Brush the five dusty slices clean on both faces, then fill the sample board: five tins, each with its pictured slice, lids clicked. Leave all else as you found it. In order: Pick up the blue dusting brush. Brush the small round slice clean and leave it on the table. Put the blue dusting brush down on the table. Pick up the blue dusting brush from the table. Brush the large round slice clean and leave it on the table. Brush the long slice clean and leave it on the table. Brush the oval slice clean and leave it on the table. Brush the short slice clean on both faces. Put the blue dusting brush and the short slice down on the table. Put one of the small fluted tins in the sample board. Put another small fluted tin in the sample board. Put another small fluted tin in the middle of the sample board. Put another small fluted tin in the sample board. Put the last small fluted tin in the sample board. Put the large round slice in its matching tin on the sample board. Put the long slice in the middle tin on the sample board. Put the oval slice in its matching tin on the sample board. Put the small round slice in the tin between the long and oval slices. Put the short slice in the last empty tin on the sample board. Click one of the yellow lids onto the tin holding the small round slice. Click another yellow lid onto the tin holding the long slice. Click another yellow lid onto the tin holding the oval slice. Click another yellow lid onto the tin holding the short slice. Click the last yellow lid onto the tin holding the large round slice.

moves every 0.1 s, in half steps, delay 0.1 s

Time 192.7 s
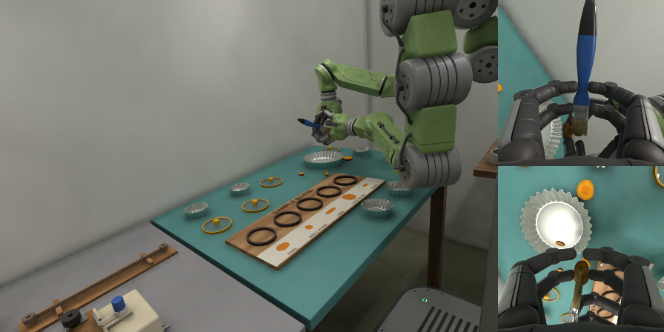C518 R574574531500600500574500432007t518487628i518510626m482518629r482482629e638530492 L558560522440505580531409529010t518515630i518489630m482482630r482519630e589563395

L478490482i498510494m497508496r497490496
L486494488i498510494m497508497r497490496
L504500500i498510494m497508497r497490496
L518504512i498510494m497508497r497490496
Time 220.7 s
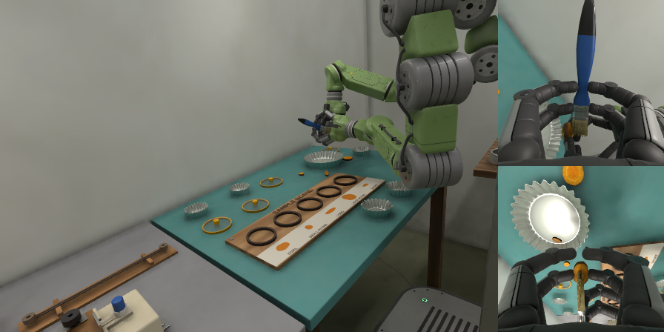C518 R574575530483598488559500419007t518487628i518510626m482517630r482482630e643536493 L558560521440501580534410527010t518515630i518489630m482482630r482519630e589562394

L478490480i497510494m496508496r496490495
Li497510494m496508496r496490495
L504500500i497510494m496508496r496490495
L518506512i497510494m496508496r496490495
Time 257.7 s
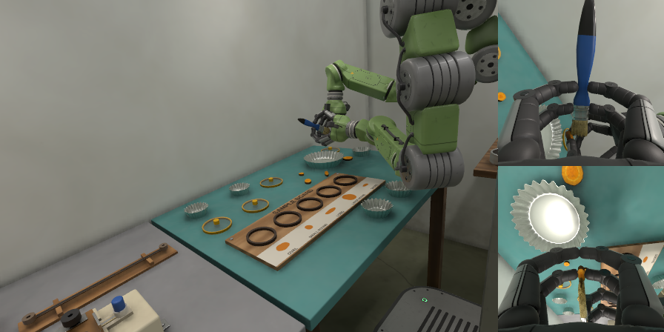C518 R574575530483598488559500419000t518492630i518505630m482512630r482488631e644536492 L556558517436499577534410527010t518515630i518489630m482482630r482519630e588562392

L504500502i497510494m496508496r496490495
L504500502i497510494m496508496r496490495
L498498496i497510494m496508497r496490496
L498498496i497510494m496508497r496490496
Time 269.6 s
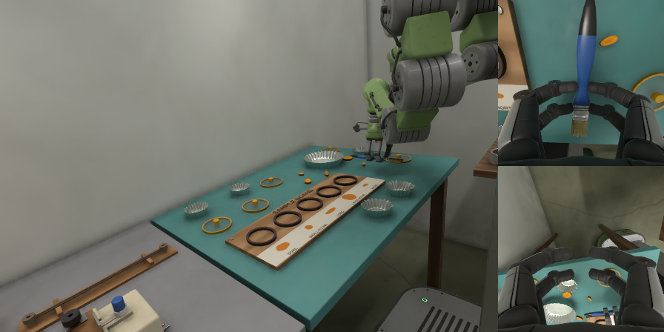C518 R664569572499600500553500415021t518481631i518518630m482519631r482482630e664530498 L609598503500600500572500570010t518515630i518489630m482482630r482519630e594547428

R598480533502518498500 L498534498i496510494m496509496r496490495
R560488519 L500514498i496510494m496509496r496490495
Li496510494m496509496r496490495
Li496510494m496509496r496490495
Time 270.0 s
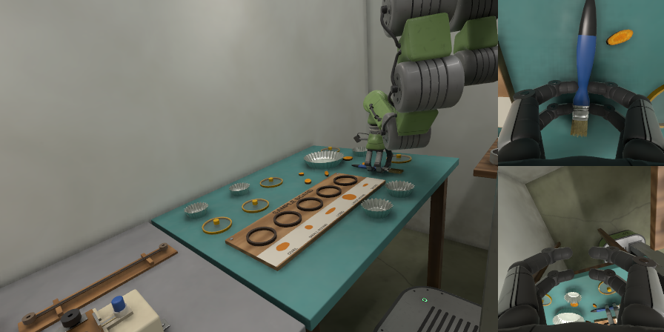C518 R683565578499600500543500410021t518481631i518518630m482519631r482482630e670526506 L609606503500600500572500570010t518515630i518489630m482482630r482519630e593550427

R496496496 Li496510494m496509496r496490496
Li496510494m496509496r496490496
Li496510494m496509496r496490495
R500498498 Li496510494m496509496r496490495
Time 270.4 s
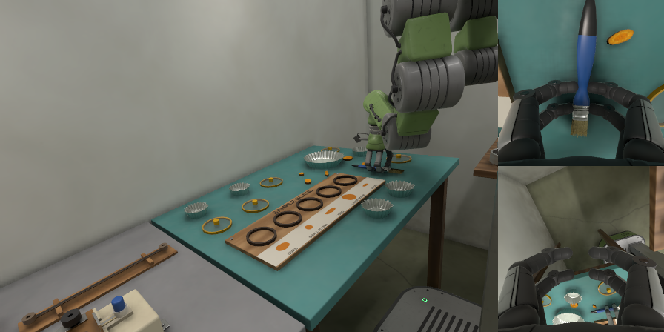C518 R683565578500600500543500410021t518481631i518518630m482519631r482482630e670526506 L609606502500600500572499570010t518515630i518489630m482482630r482519630e593550427

L500500498i496510494m496509496r496490495
Li496510494m496509496r496490495
Li496510494m496509496r496490495
Li496510494m496509496r496490495
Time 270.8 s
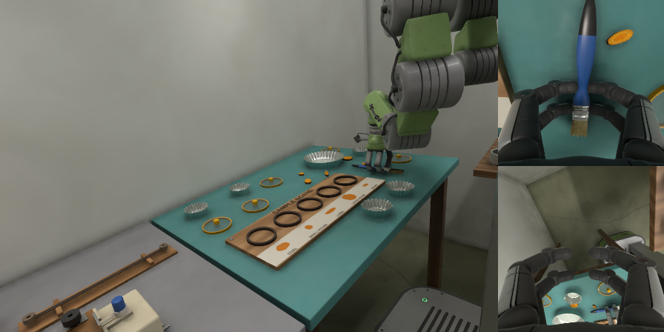C518 R683565578500600500543500410021t518481631i518518630m482519631r482482630e670526506 L609606503500600500572500570010t518515630i518489630m482482630r482519630e593550427

R498498498 Lt501496498i497509495m497508496r497491496
Lt500498499i498505497m498504498r498495498
Lt499500500i500501500m500501500r500499500
Lt500501500i500499500m500499500r500501500
Lt500502500i500498500m500498500r500501500
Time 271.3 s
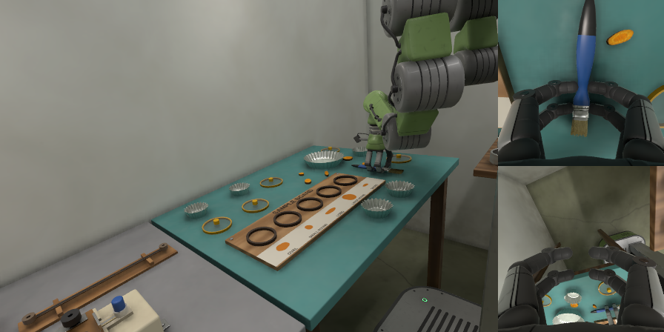C518 R683565578500600500543500410021t518481631i518518630m482519631r482482630e670526506 L609606503500600500572500570011t518515630i518488630m482482630r482519630e593550427

Lt500503500i500497500m500498500r500502500
Lt500504500i500496500m500497500r500503500
Lt500508500i500488500m500493500r500507500
Lm500495500r500505500
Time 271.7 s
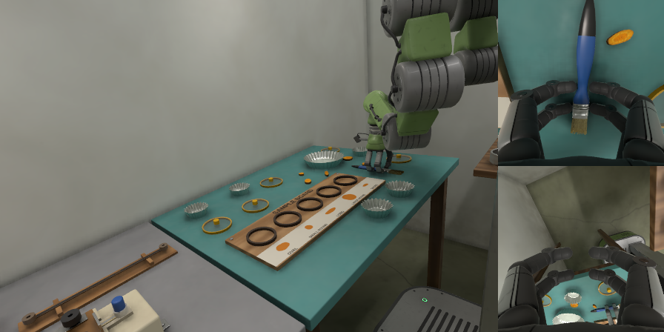C518 R683565578500600500543500410021t518481631i518518630m482519631r482482630e670526506 L609606503500600500572500570017t518519630i518486630m482479630r482522630e593550427

Lm500497500r500502500
hold
hold
hold
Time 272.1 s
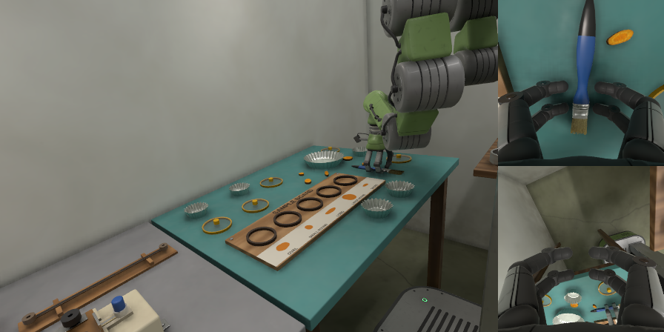C518 R683565578500600500543500410021t518481631i518518630m482519631r482482630e670526506 L609606503500600500572500570034t518525630i518475630m482474630r482526631e593550427

L500480498
L500454498
L500426498
L500412498
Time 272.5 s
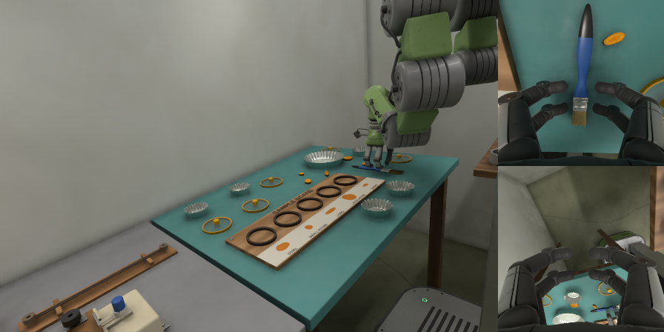C518 R683565578500600500543500410021t518481631i518518630m482519631r482482630e670526506 L609600503500600501572499570035t518525630i518475630m482474630r482526630e593549427

L500426498
L500464498
hold
hold
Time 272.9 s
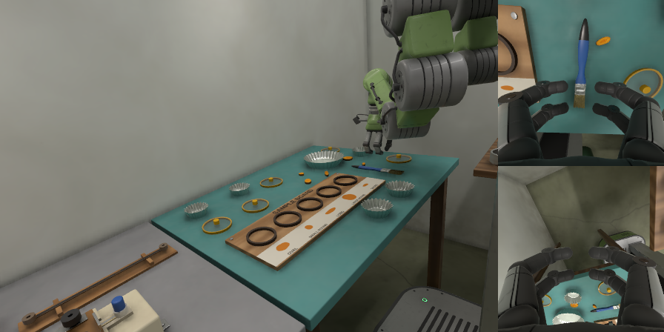C518 R683565578500600500543500410021t518481631i518518630m482519631r482482630e670526506 L609588503500600501572499570035t518525630i518475630m482474630r482526630e594544429

Lt500500501i500499501m500500501r500500501
Lt500507507i500493507m500493507r500507507
Lt500520514i500478515m500478515r500522515
Lt500537516i500467516m500467516r500533516
Lt500537509i500464509m500464509r500536509
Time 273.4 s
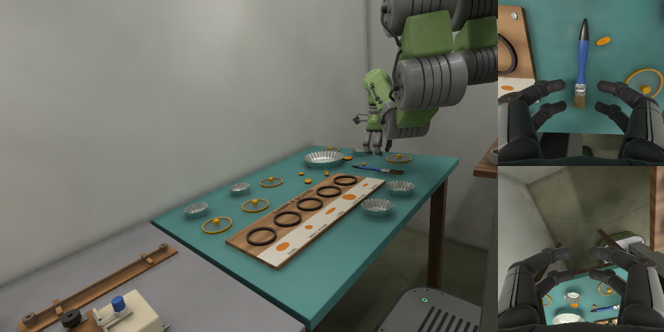C518 R683565578500600500543500410021t518481631i518518630m482519631r482482630e670526506 L609588503500600500572500570051t518533638i518466638m482466638r482534638e594544429

Lt500527502i500473503m500472502r500528502
Lt500514499i500484499
Lr500506499
hold
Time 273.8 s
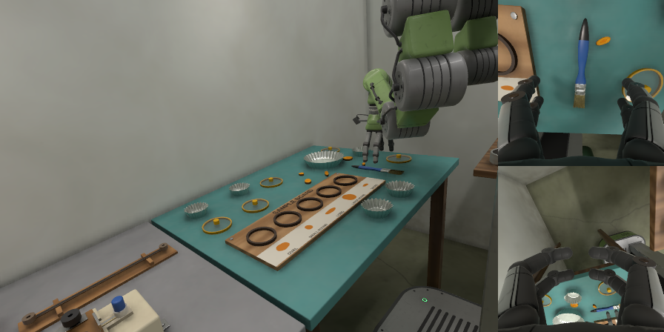C518 R683565578500600500543500410021t518481631i518518630m482519631r482482630e670526506 L609588503500600500572500570126t518572647i518428647m482427647r482573647e594544429

B499501500
B493508500
B483519501
B472531501
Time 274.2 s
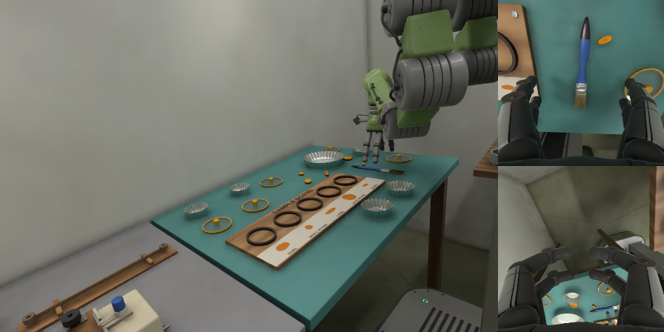C518 R683565577500600500543500410021t518481631i518518630m482519631r482482630e670526505 L609589501500600500572500570126t518575647i518426647m482426647r482574647e594544428

B465538501
B463539501
B467535501
B476526501
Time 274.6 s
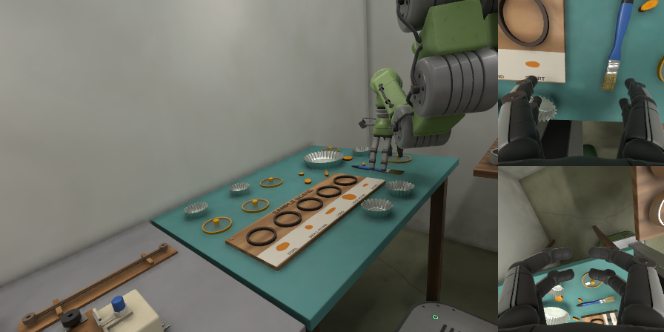C518 R679563554500600501543501410021t518481631i518518630m482519631r482482630e667526485 L606588478500600501571499570126t518575647i518426647m482426647r482574647e591544407

B488513500
hold
hold
hold
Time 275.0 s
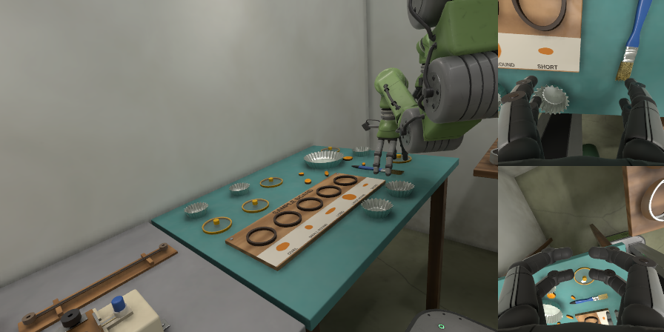C518 R679564548500600501543501410021t518481631i518518630m482519631r482482630e666526476 L606588472500600501571499570126t518575647i518426647m482426647r482574647e591544399

hold
L498496488
hold
hold
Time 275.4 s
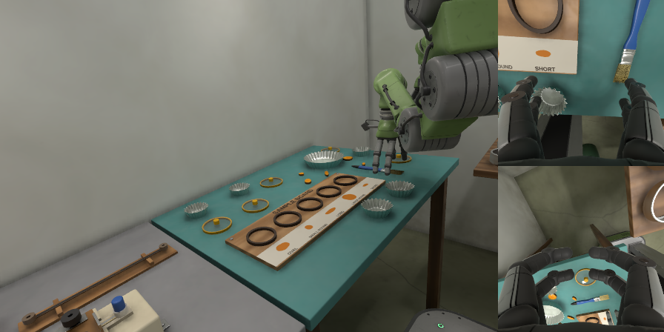C518 R679564548500600501543501410021t518481631i518518630m482519631r482482630e666526476 L606588472500600500571499570126t518575647i518426647m482426647r482574647e591544399

hold
hold
hold
L495492454500496500500t500496500i500504500m500504500r500496500
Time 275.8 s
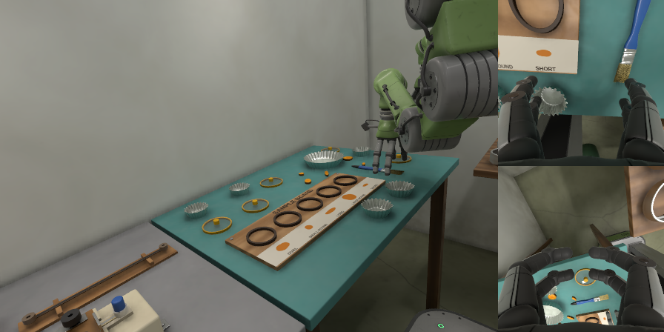C518 R679565549500600500543500410021t518481631i518518630m482519631r482482630e666526476 L606588473500600500571500570126t518575647i518426647m482426647r482574647e591544399

L489488410500492500500t500490500i500510500m500510500r500491500
L485486392500490500500t500488500i500512500m500511500r500489500
L487488402500490500500t500490499i500511499m500510499r500490499
L493492436t500493499i500511499m500510499r500490499
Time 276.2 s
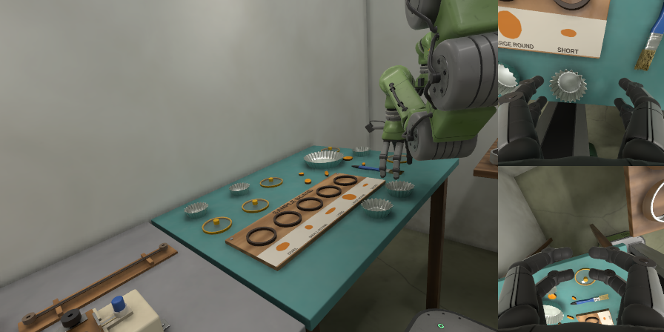C518 R679564548500600500543500410021t518481631i518518630m482519631r482482630e666526476 L604586456501600501567499574110t518563647i518437647m482437647r482563647e588544385

L498496470498498502500t500494500i500505500m500510500r500490500
L500498490t500494500i500506500m500505500r500495500
Lt500494500m500504500r500496500
Lt500502500i500508500m500506500r500494500
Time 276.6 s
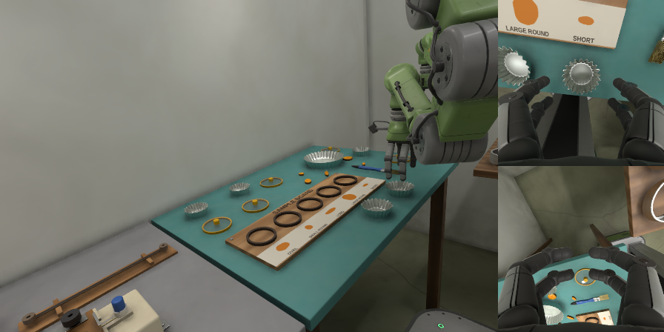C518 R679565549500600500543500410021t518481631i518518630m482519631r482482630e666526476 L603585450500600500566500575093t518555647i518446646m482446647r482554647e586543377

Lt500503500i500501500m500502500r500499500
Lt500498500
hold
Lm500499500
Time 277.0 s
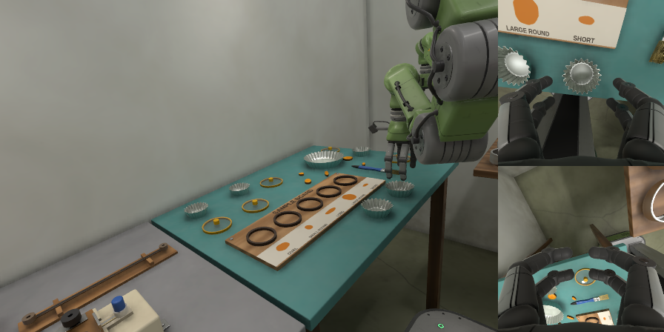C518 R679565548500600500543500410021t518481631i518518630m482519631r482482630e666526476 L603585450500600500566500575090t518555647i518449646m482449647r482552647e586543378

L498500496
hold
hold
hold
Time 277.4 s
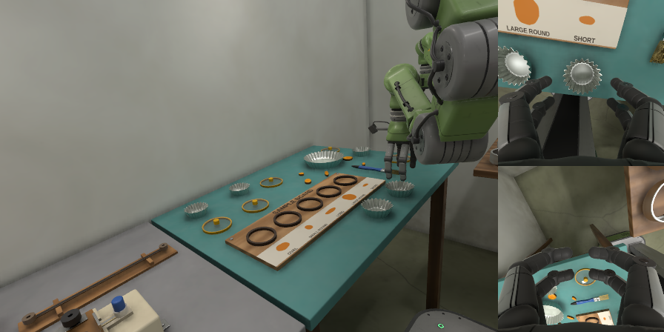C518 R679565548500600500543500410021t518481631i518518630m482519631r482482630e666526476 L603585450500600500566500575088t518552647i518448646m482449647r482552647e586543377

Rt500498502i500502502m500502502r500498502
Rt500487511i500514511m500513511r500486511
Rt500469517i500534518m500533517r500466518
Rt500454513i500543514m500543513r500457514
Rt500460505i500538506m500538506r500462506
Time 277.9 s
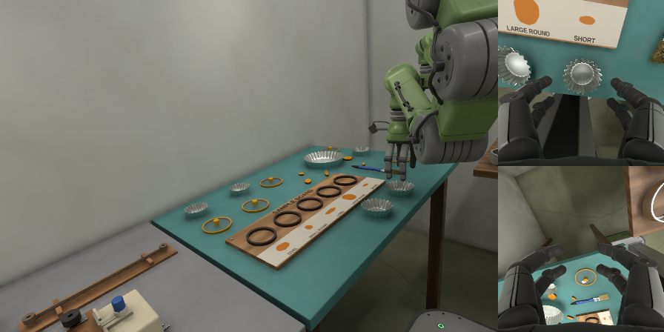C518 R679565548500600500543500410064t518460646i518540646m482540646r482460646e666526476 L603585450500600500566500575088t518552647i518448646m482449647r482552647e586543377

Rt500475499i500526499m500526499r500474499
Rr500487498
hold
hold
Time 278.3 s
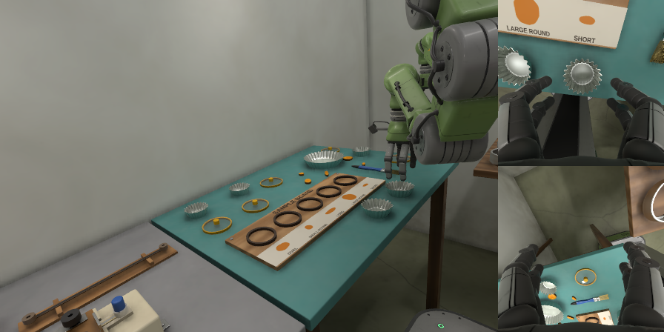C518 R679565548500600500543500410126t518427647i518574647m482573647r482427647e666526476 L603585450500600500566500575088t518552647i518448646m482449647r482552647e586543377

Rt500510500i500494500m500495500r500505500 L496534502500498500500
Rt500513500i500489500m500489500r500511500 L494566506
Ri500489500m500489500r500511500 L494574506
Rt500507499i500490499m500490499r500510499 L496558502500500498500
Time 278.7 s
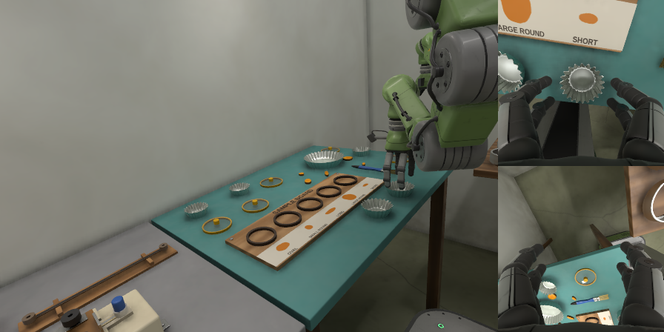C518 R679565548500600500543500410112t518437647i518566647m482565647r482435647e666526476 L602594451500600500565501576088t518552647i518448646m482449647r482552647e586546377

Rt500505499i500490499m500490499r500510499 L498534500
Rt500505500i500491500m500491500r500509500
Rt500505500i500495500m500495500r500505500
Rt500500501i500492501m500492501r500508501
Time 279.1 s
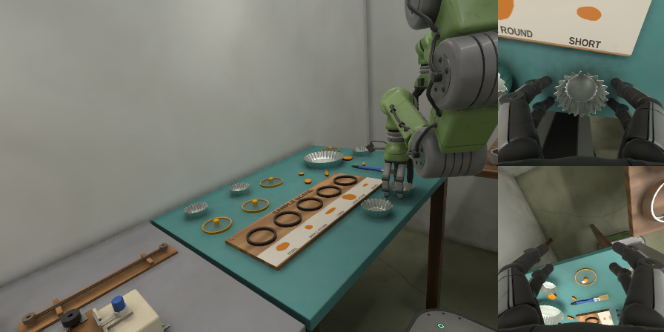C518 R679565548500600500543500410094t518444646i518554647m482554647r482446647e666526476 L602600451500600499565500576088t518552647i518448646m482449647r482552647e586550377

Rt500515501i500471498m500471498r500529498
Rt500501500i500499500m500500499r500500499
R500498496t500501499i500507499m500507499r500493499
Rt500495499i500515500m500515500r500485500
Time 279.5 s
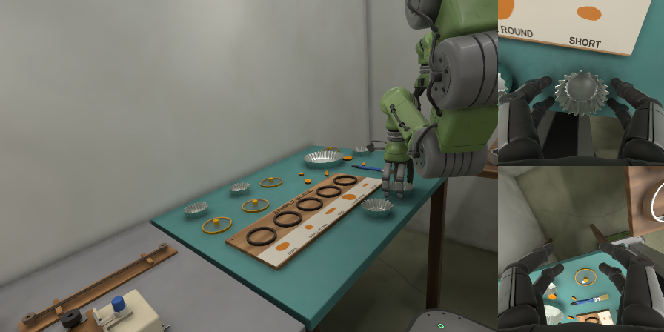C518 R679565548500600500543500410074t518451647i518541647m482541647r482459647e666526476 L602600451500600500565500576088t518552647i518448646m482449647r482552647e586550377

hold
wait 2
Lt500497500i500503500m500503500r500497500
Lt500492500i500509500m500508500r500492500
Lt500496500i500502500m500501500r500499500
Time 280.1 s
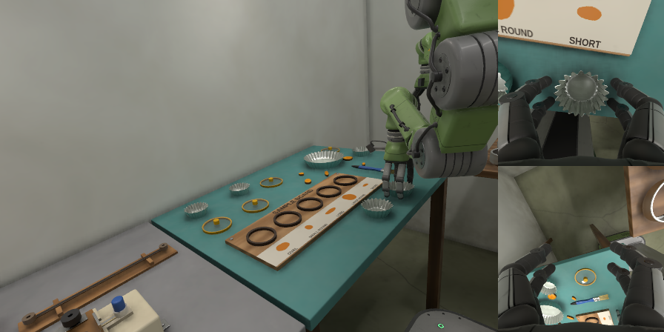C518 R679565548500600500543500410088t518448647i518552647m482552647r482448647e666526476 L602600451500600500565500576087t518552647i518448646m482449647r482552647e586550377

Lt500490500i500517500m500516500r500484500
Lt500502500i500503500m500502500r500498500
Lt500498500i500505500m500504500r500495500
Lm500500499r500499500
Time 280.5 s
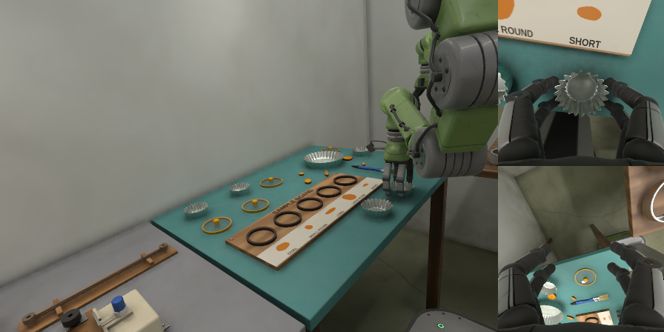C518 R679565548500600500543500410088t518448647i518552647m482552647r482448647e666526476 L602600451500600500565500576067t518543647i518460647m482460647r482541647e586550377

Lt500497500m500502500
Lt500495499i500508499m500507499r500493499
Lt500479497i500530494m500529494r500471494
L500496496t500498500i500499500m500499500r500501500
L500474496
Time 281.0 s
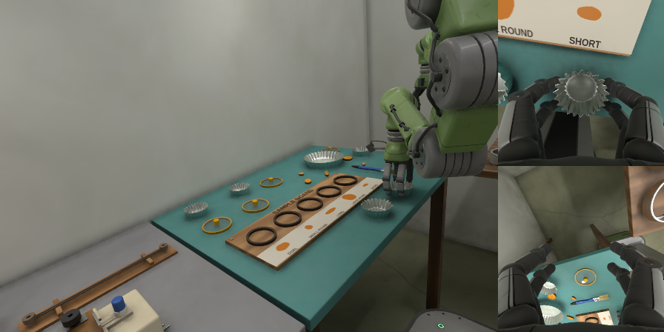C518 R679565548500600500543500410088t518448647i518552647m482552647r482448647e666526476 L602600451500600500565500576056t518538646i518466646m482465646r482536646e586550377

L496450498t500509501i500486501m500487501r500511501
L482436500500494500500t500504500i500493500m500494500r500506500
L464438500500488500500t500501500i500498500m500498500r500502500
L434460501500476500500t500499500
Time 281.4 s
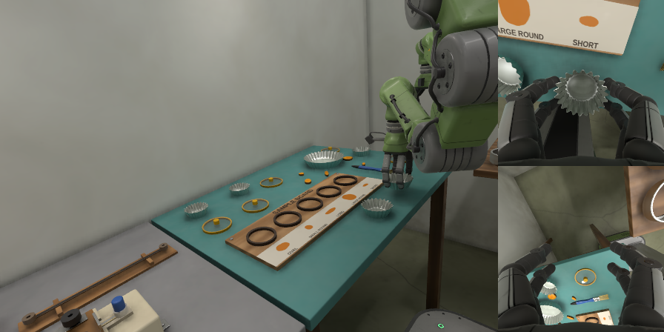C518 R679565548500600500543500410088t518448647i518552647m482552647r482448647e666526476 L600592451501600500564500577066t518541646i518459646m482459646r482541647e586546378

L406484503500466502500r500499500
L390498503500460502500
L386500503500460502500
L388500499500460502500m500501500
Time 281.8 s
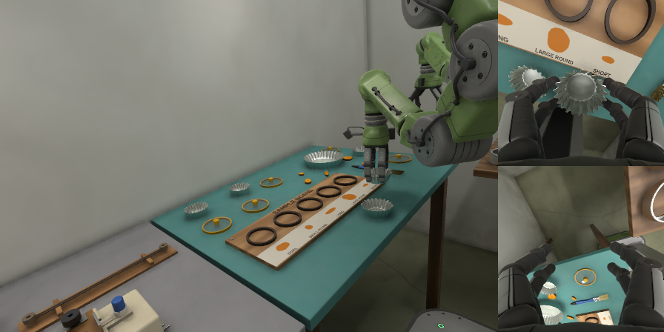C518 R679565548500600500543500410088t518448647i518552647m482552647r482448647e666526476 L583586452501600500546500589065t518540646i518459646m482459646r482541647e587544378

L390500495500460502500
L394500489500460502500
L396500481500460502500
L398500471500460502500
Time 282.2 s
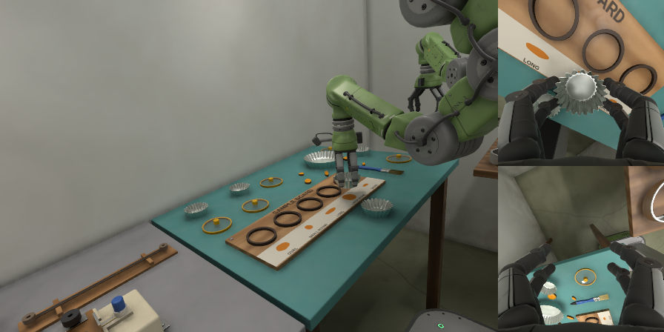C518 R679565548500600500543500410088t518448647i518552647m482552647r482448647e666526476 L560586452501600500519500598065t518540646i518459646m482459646r482540647e587544382

L402500463500460502500
L407500455500460502500
L411500449500460502500
L411500445500460502500
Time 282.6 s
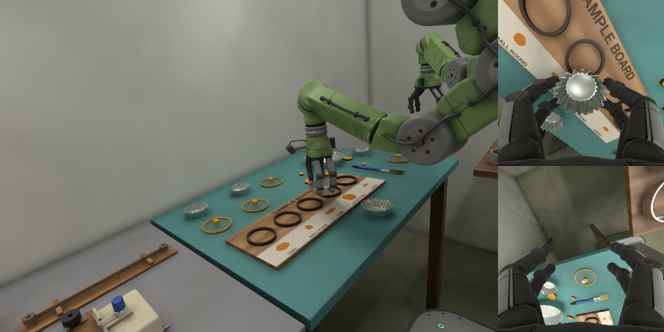C518 R679565548500600500543500410088t518448647i518552647m482552647r482448647e666526476 L540587445501600501490500599065t518540646i518459646m482459646r482540647e584544385

L411500441498460502500
L415502441498460502500
L423508445498462502500
L446530461498474502500
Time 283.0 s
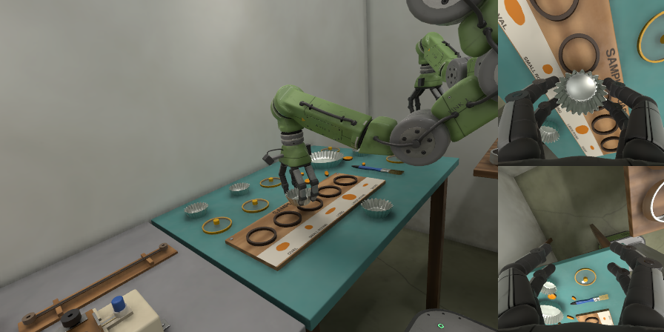C518 R679565548500600500543500410088t518448647i518552647m482552647r482448647e666526476 L522587433501600501462500592065t518540646i518459646m482459646r482540647e580544387

L470548480500488502500
L490548492
L498534496
L502518500
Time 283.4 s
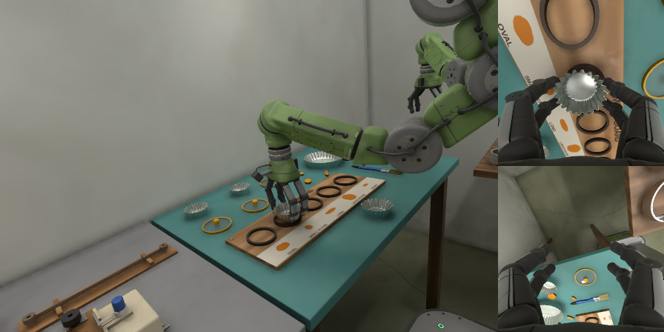C518 R679565548500600500543500410088t518448647i518552647m482552647r482448647e666526476 L514595428501600500451500587065t518540646i518459646m482459646r482540647e577548387

hold
hold
hold
Lt500506500i500495500m500494500r500506500
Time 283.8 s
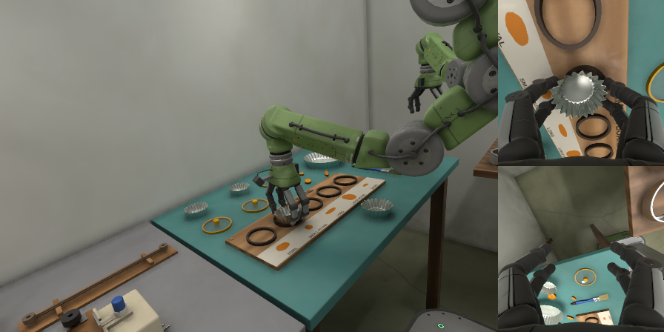C518 R679565548500600500543500410088t518448647i518552647m482552647r482448647e666526476 L514597428500600500451500587065t518540646i518459646m482460646r482540647e578549387

Lt500511500i500490500m500489500r500511500
Lr500510500
Lm500494500
hold
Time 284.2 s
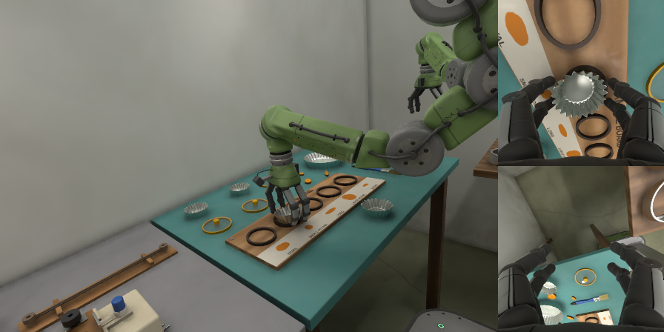C518 R679565548500600500543500410088t518448647i518552647m482552647r482448647e666526476 L514597428500600501451500587082t518550647i518452647m482451647r482549647e578549387

hold
R478506500 L500482498
R438518505500498500500 L500454498
R406528509 L500448498
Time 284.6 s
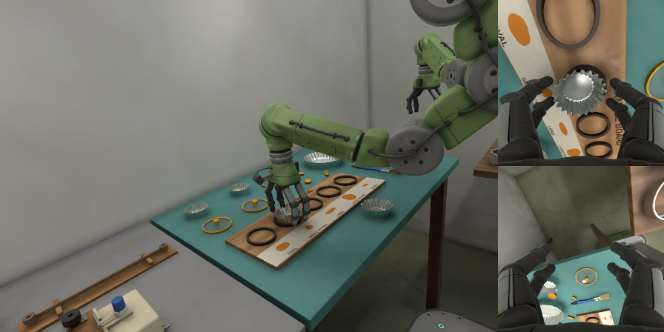C518 R676566549500600500543500410088t518448647i518552647m482552647r482448647e666527476 L514595428500600501451500587085t518551647i518450646m482449647r482551647e578548387

R396532509500498500500 L500470498
R396532509500498500500e470518508
R396532509500496502500e470512508
R396530511e468516514 Le498500500
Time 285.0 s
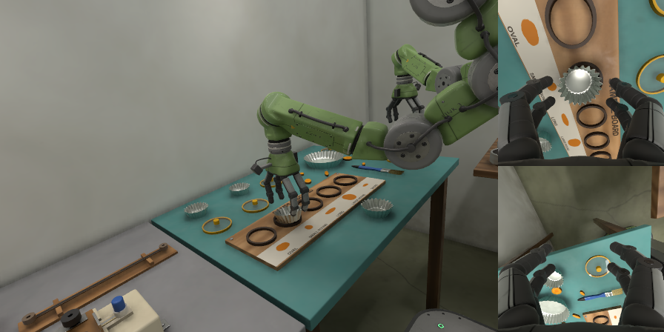C518 R654572551501600500545499411088t518448647i518552647m482552647r482448647e660531477 L514589428500600501451500587085t518551647i518450646m482449647r482551647e577545387

R398530509502498502500
R398530511502498500500
R398532511502496500500
R400532511
